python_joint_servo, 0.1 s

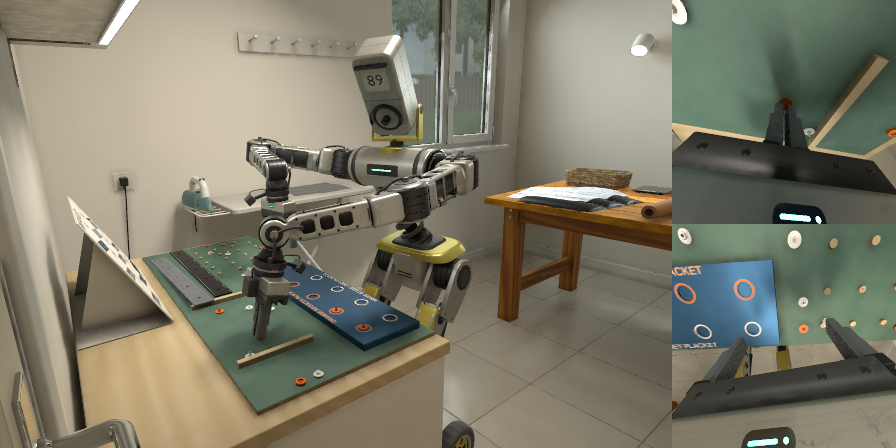R joints 106 52 -105 123 -83 83 -111, 360 -185 901, 0 0 -100, 2 -100 0, 110. L joints 86 13 -96 48 85 -70 27, 640 116 829, 24 -4 -97, 15 99 0, 5. Torso joints 340. Base. Camera 1041 791 1245, -66 -71 -25, -72 69 -4
right.servo_j([1.848, 0.912, -1.829, 2.154, -1.451, 1.450, -1.944])
right.gripper.move(0.110)
left.servo_j([1.494, 0.228, -1.669, 0.830, 1.480, -1.214, 0.477])
left.gripper.move(0.005)
torso.move(0.340)
base.move(0.000, 0.000, 0.000)

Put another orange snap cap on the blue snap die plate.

left.servo_j([1.503, 0.231, -1.665, 0.837, 1.482, -1.224, 0.479])
left.gripper.move(0.000)
